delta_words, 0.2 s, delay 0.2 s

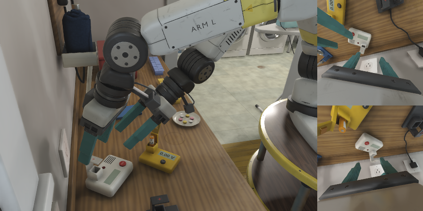R -80 428 566, -70 64 -31, 41 0 -91, 70. L -135 385 465, -32 94 11, -32 0 -95, 70. Camera 1410, 1 51 86, 100 -2 0

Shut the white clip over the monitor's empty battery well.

done
